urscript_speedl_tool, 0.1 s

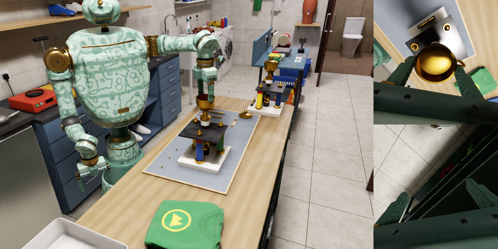R -427 774 929, 0 100 0, 86 0 51, 110. L 64 403 1021, 1 100 0, 40 0 -92, 77. Base. Camera 1581, -1 46 89, 100 3 0

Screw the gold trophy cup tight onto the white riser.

speedl(in_tool([0.000, 0.000, 0.000, 0.00, 0.00, 0.00]), a=5) # right
rq_move(0) # right
speedl(in_tool([0.001, 0.001, 0.000, 0.03, -0.09, 2.02]), a=5) # left
rq_move(106) # left
set_base([0.000, 0.000, 0.00])
